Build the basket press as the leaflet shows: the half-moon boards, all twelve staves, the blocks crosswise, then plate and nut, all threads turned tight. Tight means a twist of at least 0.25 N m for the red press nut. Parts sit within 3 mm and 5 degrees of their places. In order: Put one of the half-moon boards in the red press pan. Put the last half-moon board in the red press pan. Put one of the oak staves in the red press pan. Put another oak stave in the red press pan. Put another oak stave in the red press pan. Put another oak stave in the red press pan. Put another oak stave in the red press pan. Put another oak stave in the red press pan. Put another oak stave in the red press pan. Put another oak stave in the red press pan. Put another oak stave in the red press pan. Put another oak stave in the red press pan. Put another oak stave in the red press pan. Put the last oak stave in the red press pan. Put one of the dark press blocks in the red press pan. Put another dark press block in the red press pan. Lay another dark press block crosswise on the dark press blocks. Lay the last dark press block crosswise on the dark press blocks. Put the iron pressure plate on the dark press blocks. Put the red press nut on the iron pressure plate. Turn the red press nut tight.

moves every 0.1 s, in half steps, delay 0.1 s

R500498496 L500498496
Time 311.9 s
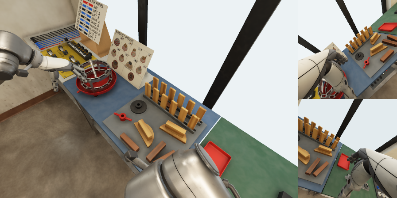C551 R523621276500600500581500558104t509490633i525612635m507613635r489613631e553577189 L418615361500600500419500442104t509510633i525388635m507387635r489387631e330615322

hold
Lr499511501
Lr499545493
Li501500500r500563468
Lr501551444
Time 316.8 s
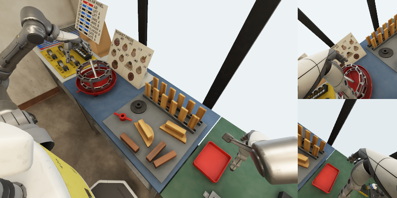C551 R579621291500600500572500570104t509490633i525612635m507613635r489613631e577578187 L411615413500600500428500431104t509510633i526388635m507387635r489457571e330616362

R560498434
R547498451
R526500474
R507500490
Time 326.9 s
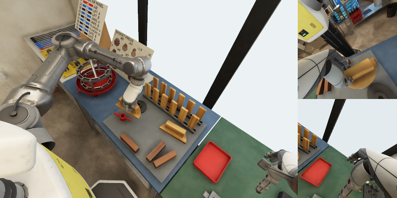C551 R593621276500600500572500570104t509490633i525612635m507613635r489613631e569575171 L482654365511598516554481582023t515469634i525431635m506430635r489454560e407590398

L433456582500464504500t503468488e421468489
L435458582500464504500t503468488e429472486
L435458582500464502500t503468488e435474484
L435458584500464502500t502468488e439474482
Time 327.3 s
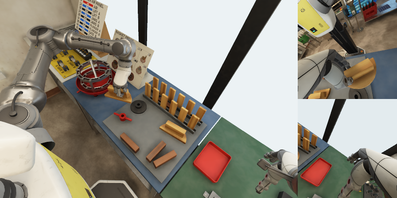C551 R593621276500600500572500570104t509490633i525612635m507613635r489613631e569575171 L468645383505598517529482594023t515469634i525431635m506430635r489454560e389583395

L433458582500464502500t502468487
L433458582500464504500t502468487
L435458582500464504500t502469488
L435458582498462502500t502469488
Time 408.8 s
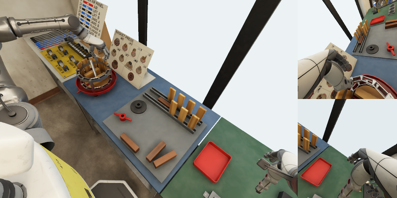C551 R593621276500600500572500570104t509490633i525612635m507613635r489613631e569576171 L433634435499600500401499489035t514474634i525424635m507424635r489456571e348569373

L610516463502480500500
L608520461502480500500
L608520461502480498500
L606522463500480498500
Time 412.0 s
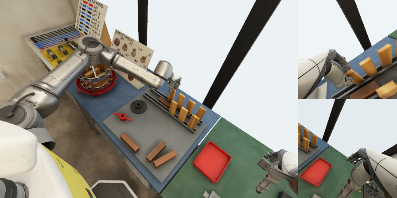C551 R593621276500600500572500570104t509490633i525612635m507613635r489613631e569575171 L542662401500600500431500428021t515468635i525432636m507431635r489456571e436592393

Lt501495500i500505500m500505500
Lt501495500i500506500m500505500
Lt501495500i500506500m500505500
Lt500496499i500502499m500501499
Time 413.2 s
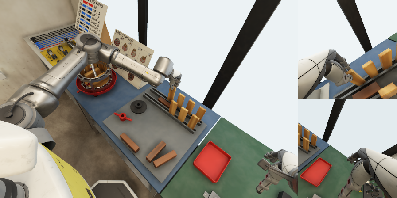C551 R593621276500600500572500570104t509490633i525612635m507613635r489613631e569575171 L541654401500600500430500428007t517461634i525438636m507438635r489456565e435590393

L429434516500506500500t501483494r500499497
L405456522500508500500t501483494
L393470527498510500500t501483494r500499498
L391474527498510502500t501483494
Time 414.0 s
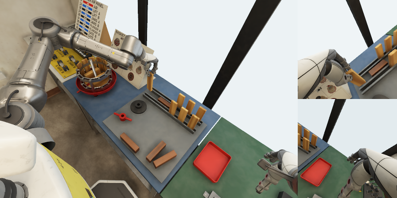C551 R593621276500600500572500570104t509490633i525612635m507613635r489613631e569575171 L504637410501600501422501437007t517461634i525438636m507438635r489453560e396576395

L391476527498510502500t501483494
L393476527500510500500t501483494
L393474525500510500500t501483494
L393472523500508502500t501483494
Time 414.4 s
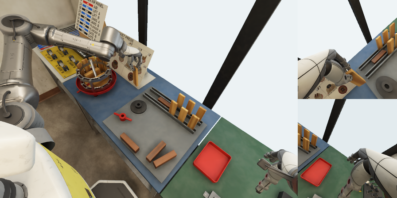C551 R593621276500600500572500570104t509490633i525612635m507613635r489613631e569575171 L482632415501600500418501443007t517461634i525438636m507438635r489453560e374572389

L393472525498508502500t501483494
L393474525498510502500t501483494
L393474525500510500500t501483494
L393474523500510500500t501483494
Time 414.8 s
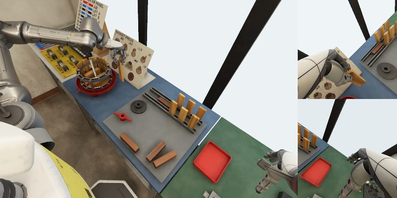C551 R593621276500600500572500570104t509490633i525612635m507613635r489613631e569575171 L459627421500600500414500449007t517461634i525438636m507438635r489453560e356569379

L393476523500510502500t501483494
L393478525500510502500t501483494
L393482525498510502500t501483494
L393484525498510500500t501483494
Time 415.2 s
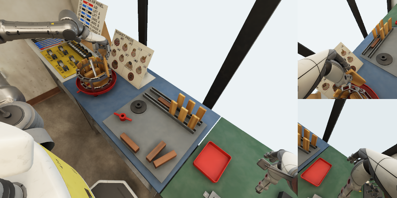C551 R593621276500600500572500570104t509490633i525612635m507613635r489613631e569575171 L437622426501600500411501455007t517461634i525438636m507438635r489453560e342567367

L391486525500510502500t501483494e466506464
L391488523500510502500t501483494
L393488523500510502500t501483494
L393488523500510502500t501483494
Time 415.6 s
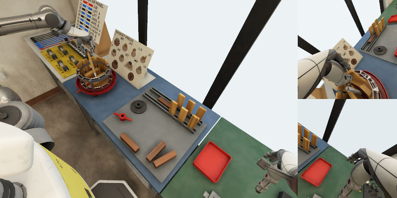C551 R593621276500600500572500570104t509490633i525612635m507613635r489613631e569576171 L417620431501600500408501461007t517461634i525438636m507438635r489453560e334568358

L393488523500510502500t501483494
L395488523500508502500t500483494
L413490519500508500500t500483494
L435492514500506500500t500483494
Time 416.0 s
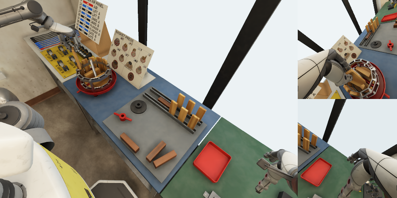C551 R593621276500600500572500570104t509490633i525612635m507613635r489613631e569576171 L392618437501600500405501468007t517461634i525438636m507438635r489453560e330568353

L464494506500504502500t500483494
Lt500483494
Lt500483494
Lt500483494
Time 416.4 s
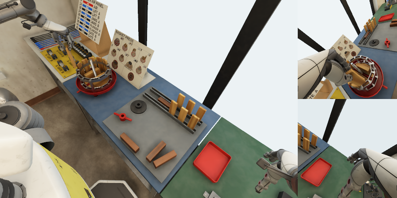C551 R593621276500600500572500570104t509490633i525612635m507613635r489613631e569576172 L386617438500600500404500470007t517461634i525438636m507438635r489453560e330568353

Lt500483494
Lt500483494
L500498496t500484494
L502498496t500484494
Lt500483494
Lt500483494
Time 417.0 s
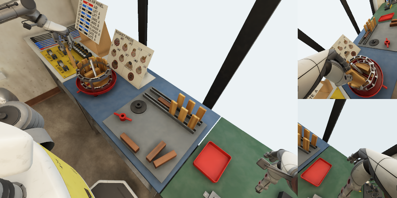C551 R593621276500600500572500570104t509490633i525612635m507613635r489613631e569576171 L386617438500600500404500470007t517461634i525438636m507438635r489453560e330568353

Lt500483494
Lt500483494
L500512496t500483494
L502536494500498498500t500483494
L500552496500498496500t500483494
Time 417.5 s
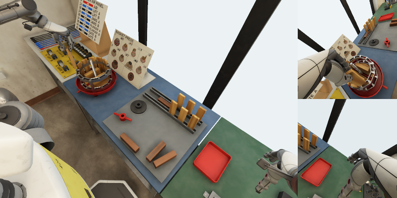C551 R593621276500600500572500570104t509490633i525612635m507613635r489613631e569576171 L386619438500600500405500470007t517461634i525438636m507438635r489453560e330568353

L500552496t500483494
L500554496t500483494e502506508
L500564498t500483494e505506510
L500572498t500483494e507508516
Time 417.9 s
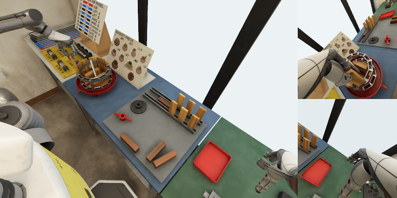C551 R593621276500600500572500570104t509490633i525612635m507613635r489613631e569576171 L387632438502600499405502470007t517461634i525438636m507438635r489453560e330569353

L500580496500500500500t500483494
L500574496t500483494
L498558498t500483494
L498544498t500483494
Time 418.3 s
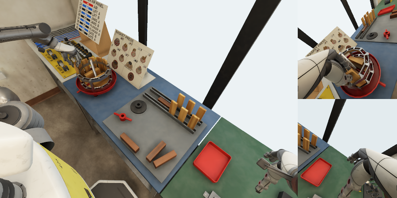C551 R593621276500600500572500570104t509490633i525612635m507613635r489613631e569576171 L387648438502600499405502470007t517461634i525438636m507438635r489453560e331570356

L500536496t500483494
L500526496t500483494
Lt500483494
L500500498t500483494
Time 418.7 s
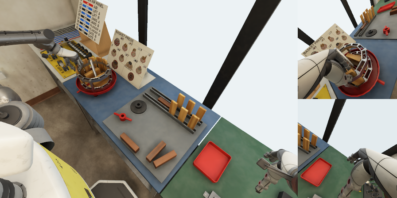C551 R593621276500600500572500570104t509490633i525612635m507613635r489613631e569575171 L387655438502600499405502470007t517461634i525439636m507438635r489453560e333570358

Lt500484494
Lt499484494
L500498498t500492497i499505498m500504498
L500496498t500499500i500499500m500500501
Lt500500501m500499500
L500494498t500501500i500499500m500499500
L500480498i500499500m500499499
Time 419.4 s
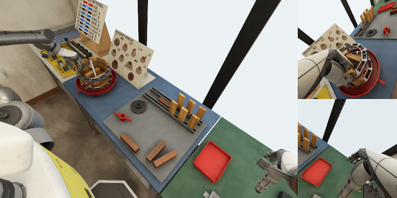C551 R593621276500600500572500570104t509490633i525612635m507613635r489613631e569576171 L387655438502600499405502470010t516463635i526437636m507437636r489453560e333570358

L500458498i500499500m500499500
L509436491t499504500i500495500m500495500
L529422484500498500500t499507500i500492500m500492500r500502505
L555428475500496500500t498510500i500490500m500490500r500501505
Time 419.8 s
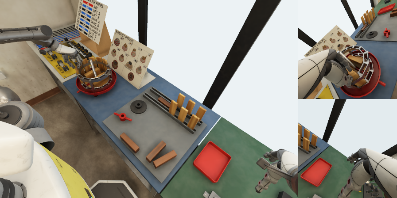C551 R593621276500600500572500570104t509490633i525612635m507613635r489613631e569575171 L387647437502600500405502470014t516465634i525435636m507435635r489453560e332570356

L580452465500492500500i500492500m500492500r500501506
L600478458500490500500r500501505
L606498457500490500500r500502505
L605508455500492498500r500502504
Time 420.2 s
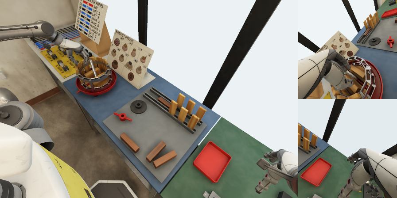C551 R593621276500600500572500569104t509490633i525612635m507613635r489613631e569576172 L400637432501600500406501466033t515474634i525425636m507425635r489455567e331568354

L605510455500492498500r500501502
L603510455500490498500
L603510455500490500500
L605510455500492500500
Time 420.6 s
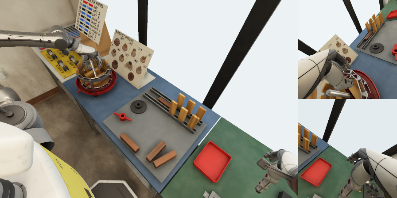C551 R593621276500600500572500570104t509490633i525612635m507613635r489613631e569575172 L425639422501600500409501459035t514475634i526424636m507424635r489457571e335567359

L605512455500492498500
L603512455502490498500
L603510455502490498500
L604510457500490498500e574518563
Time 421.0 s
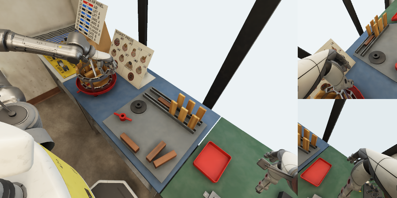C551 R593621276500600500572500570104t509490633i525612635m507613635r489613631e569575171 L447642413500600500412500453035t514475634i526424636m507424635r489457571e345569370

L604510457500490498500e582516563
L606508457500490498500e590516560
L603510455500490500500
L603510455500492500500
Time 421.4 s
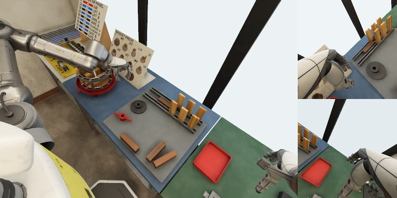C551 R593621276500600500572500569104t509490633i525612635m507613635r489613631e569575171 L470644405501600500415500447035t514475634i526424636m507424635r489457571e361573383

L603510455502492498500
L604510457502490498500
L604510457500490500500
L603510455500492500500e624520524
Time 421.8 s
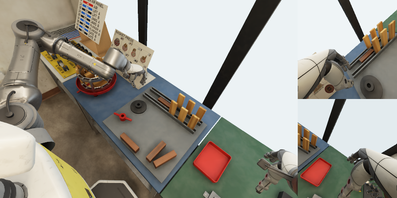C551 R593621276500600500572500569104t509490633i525612635m507613635r489613631e569576171 L489647397501600500419500442035t514475634i526424636m507424635r489457571e383578393

L603510455500492500500e627516514
L601510456502490500500
L601510456502490498500
L602510458500490498500
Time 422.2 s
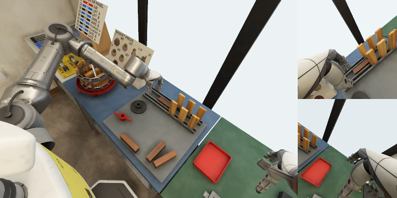C551 R593621276500600500572500569104t509490633i525612635m507613635r489613631e569575171 L511649388500600500423499436035t514475634i526424636m507424635r489457571e410582397

L602510458500492500500e619516481
L592508462500492500500e607510475
L574506469502494498500
L547504479502496498500
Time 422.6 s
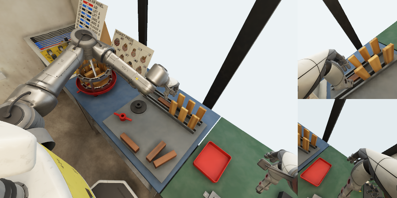C551 R594621276500600500572500569104t509490633i525612635m507613635r489613631e569575171 L536652378499600499428499431035t514475634i526424636m507424635r489457571e434585393

hold
L498496500
hold
hold
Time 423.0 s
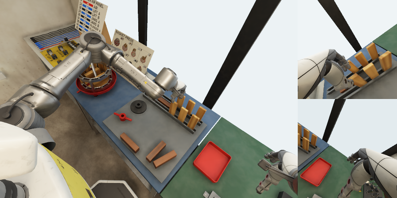C551 R593621276500600500572500570104t509490633i525612635m507613635r489613631e569575171 L542653375500600500429500429035t514475634i526424636m507424635r489457571e441587391

hold
L498500500
L496500502
hold
